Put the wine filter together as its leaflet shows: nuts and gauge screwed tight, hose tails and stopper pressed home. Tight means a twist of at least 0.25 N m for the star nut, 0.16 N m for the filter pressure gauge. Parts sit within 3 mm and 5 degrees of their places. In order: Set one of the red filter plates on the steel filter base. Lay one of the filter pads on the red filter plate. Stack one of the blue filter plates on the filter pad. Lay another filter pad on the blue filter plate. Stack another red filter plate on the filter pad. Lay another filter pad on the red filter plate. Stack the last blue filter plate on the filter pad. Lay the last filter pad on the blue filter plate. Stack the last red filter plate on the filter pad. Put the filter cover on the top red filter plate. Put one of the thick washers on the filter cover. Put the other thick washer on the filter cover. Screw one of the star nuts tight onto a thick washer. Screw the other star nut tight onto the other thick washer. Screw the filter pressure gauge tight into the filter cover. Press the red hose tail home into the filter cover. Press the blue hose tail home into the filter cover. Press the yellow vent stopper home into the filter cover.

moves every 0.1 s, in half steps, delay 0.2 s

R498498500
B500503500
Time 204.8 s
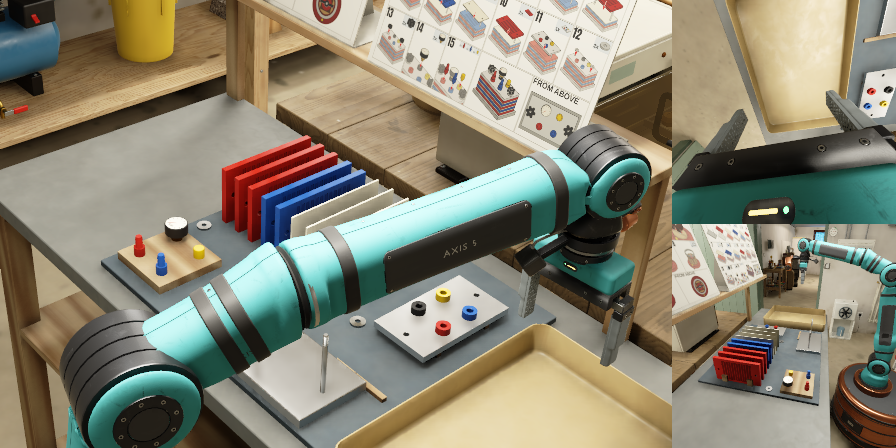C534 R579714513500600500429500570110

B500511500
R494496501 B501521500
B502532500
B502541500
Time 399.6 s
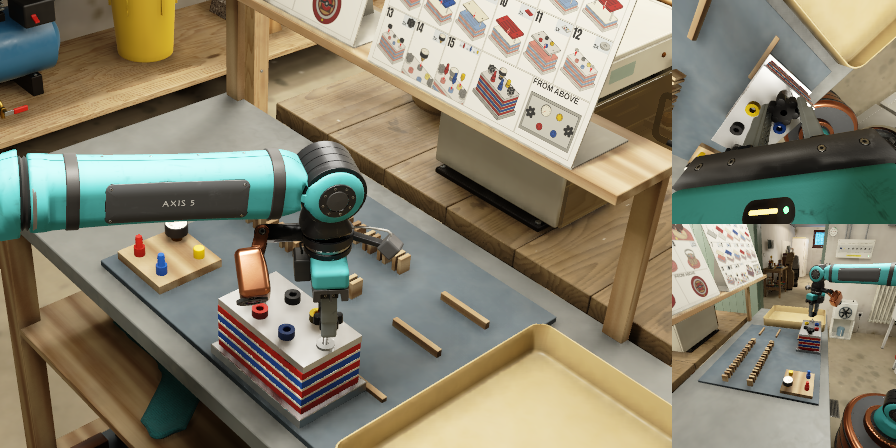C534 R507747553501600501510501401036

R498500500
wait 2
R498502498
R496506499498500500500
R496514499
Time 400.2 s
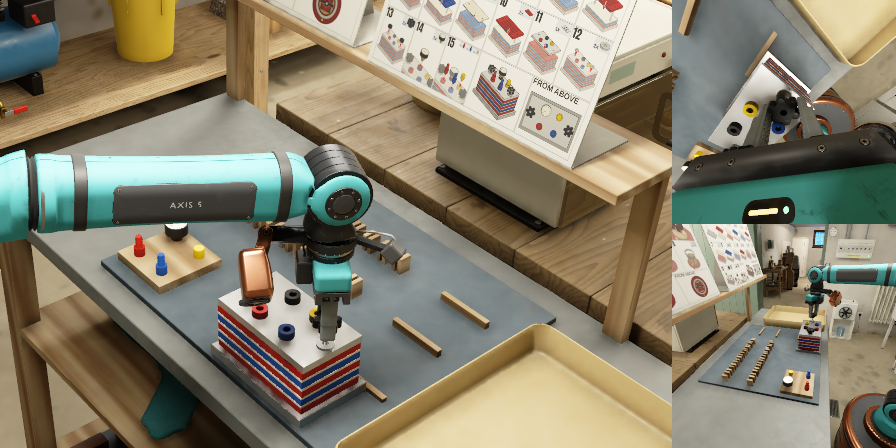C534 R507747553500600500510500401036

R496516501
R498518500
R498514500
hold
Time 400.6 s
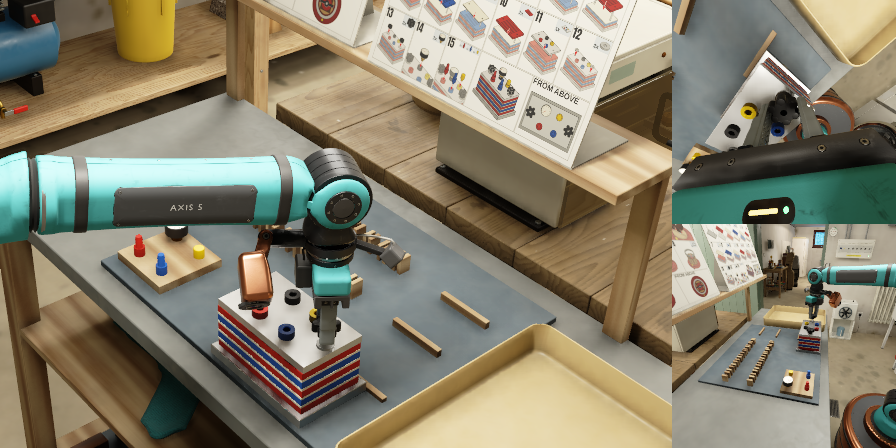C534 R507750553500600500510500401036

R498502498
hold
hold
R498500500500544500500
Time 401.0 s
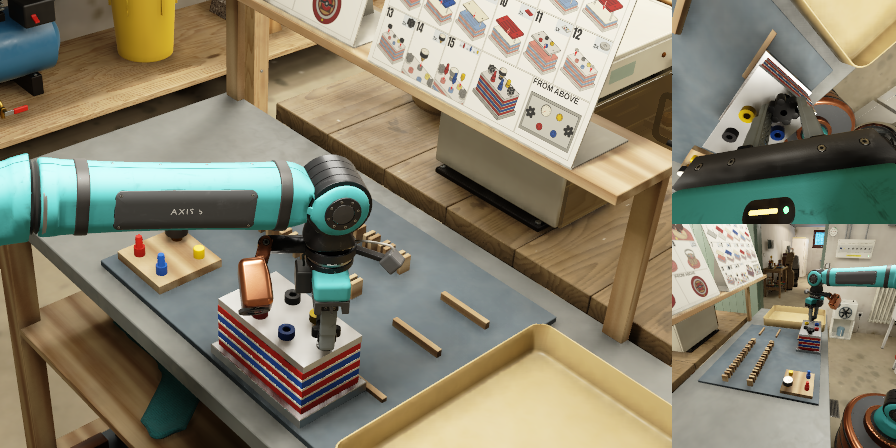C534 R507751553500600500510500401036

R498500500500588500500
R498500500500622500500
R498500500500632500500
R498500500500634500500
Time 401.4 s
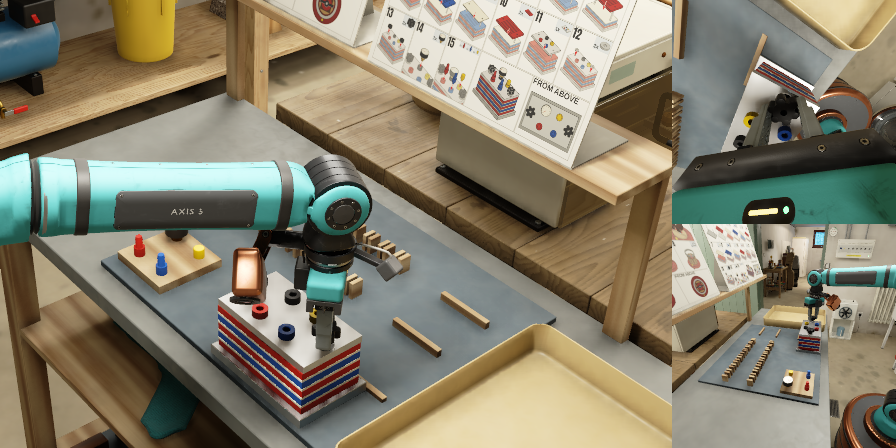C534 R507751553500600500472500404036

R498500500500634500500
R498500500500634500500
R500500500500636500500
R500500500500636500500
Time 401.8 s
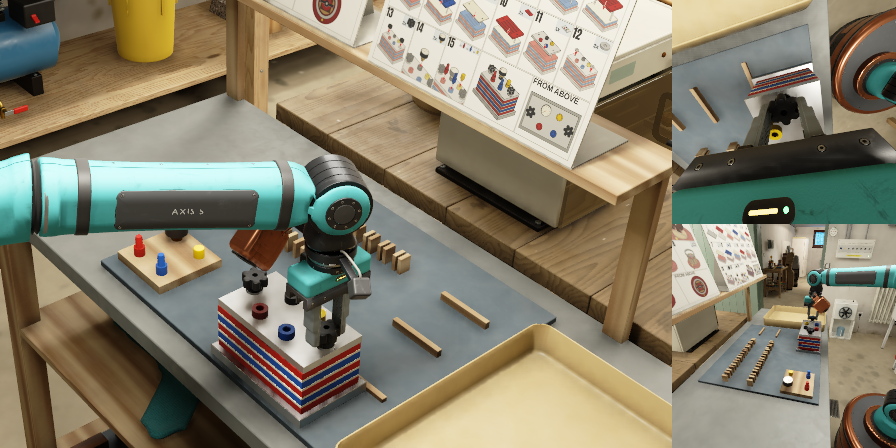C534 R507752553500600500408500460036

R500500500500636500500
R500500500500634500500
R500500498500634500500
R500500498500636500500
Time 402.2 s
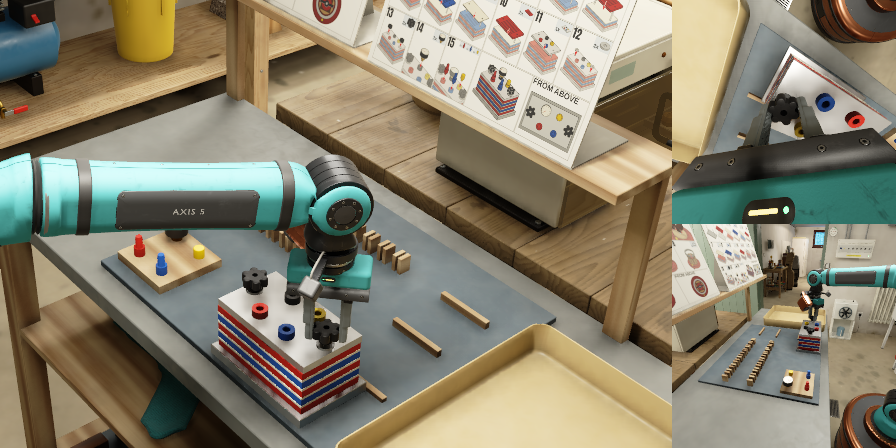C534 R508752553500600500407500537036

R500500498500636500500
R498500498500636500500
R498500498500636500500
R498500498500636500500
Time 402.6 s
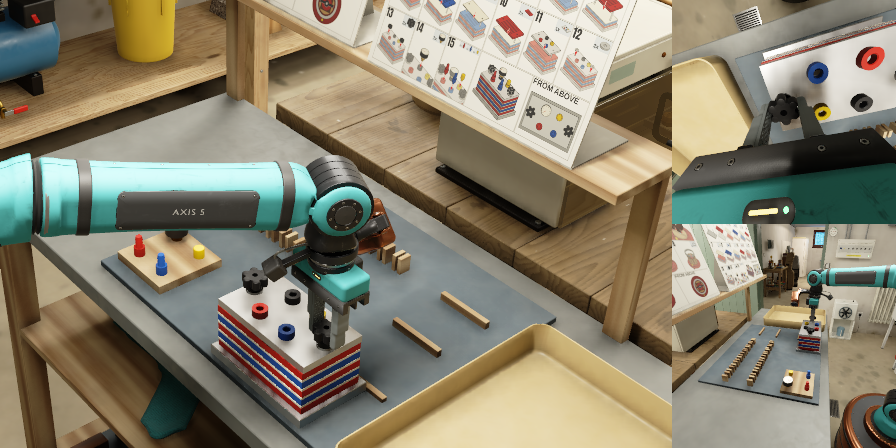C534 R508752553500600500452500588036

R498500498500634500500
R498500498500634500500
R498500498500634500500
R498500498500636500500
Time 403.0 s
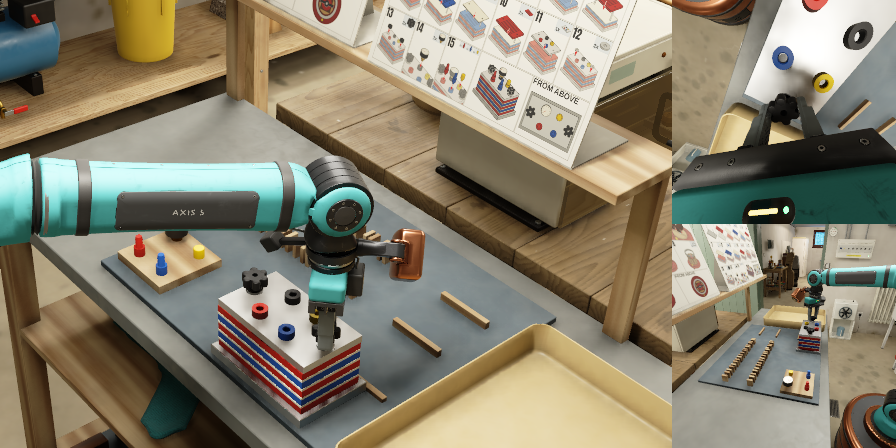C534 R508752553500600500528500596036

R498500498500636500500
R496500499500636500500
R496500499500636500500
R496500499500636500500
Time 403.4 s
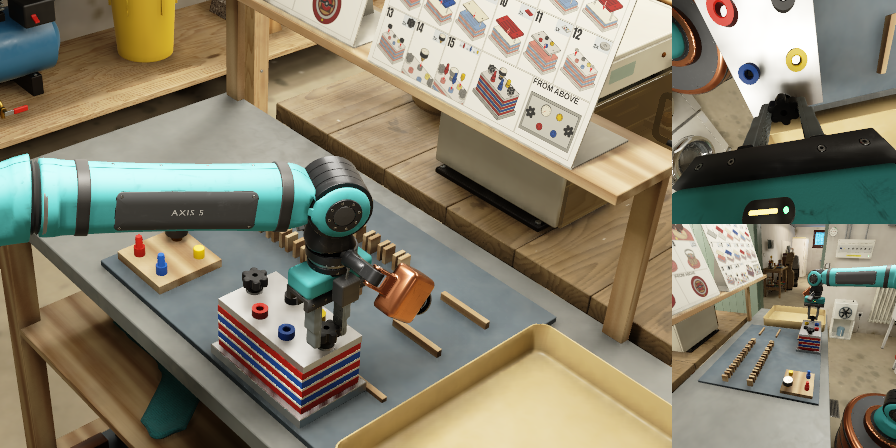C534 R508752553500600500592500539036

R496500499500634500500
R496500501500634500500
R496500501500634500500
R496500501500636500500
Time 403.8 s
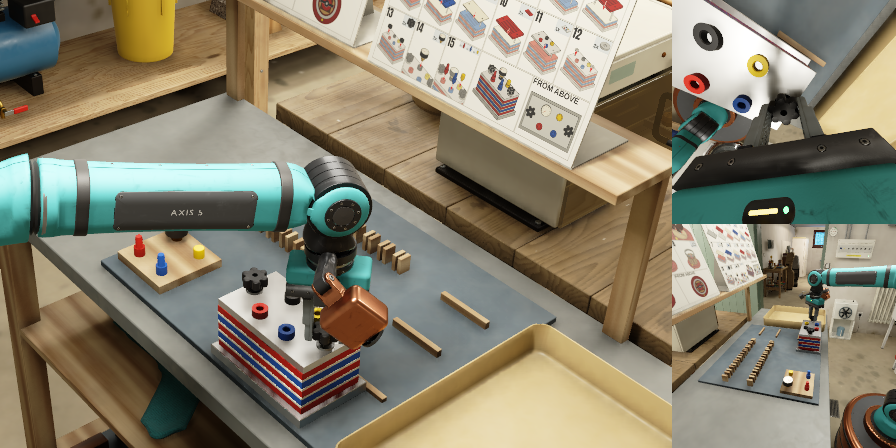C534 R508752553500600500596500472036

R496500501500628500500
R498500500500592500500
R498500500500542500512
R498500500500474500500
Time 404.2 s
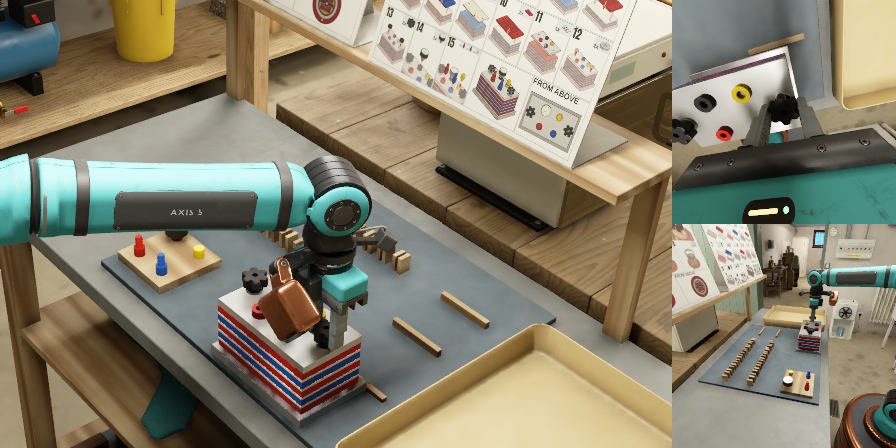C534 R507752553500600500551500414036

R498500500500418500500
R498498498500380500500
R498498498500366500500
R498498500500362500500
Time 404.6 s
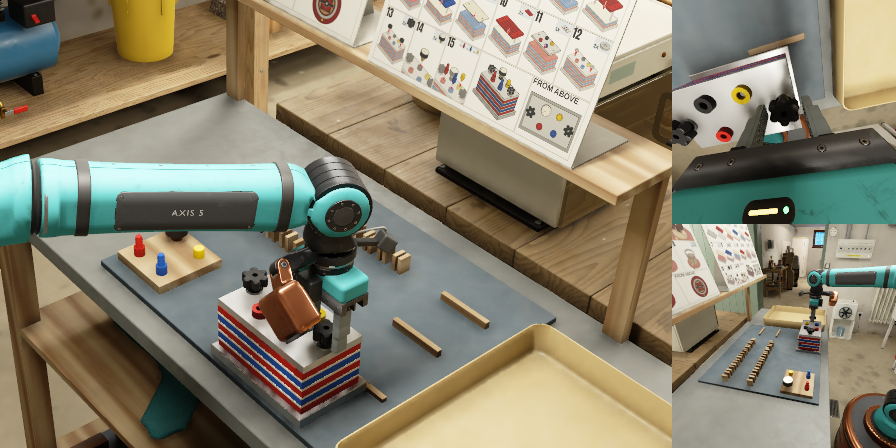C534 R507752553500600500578500437048

R496496501500362500500
R496496501500362500500
R498496500500362500500
R498498500502362500500
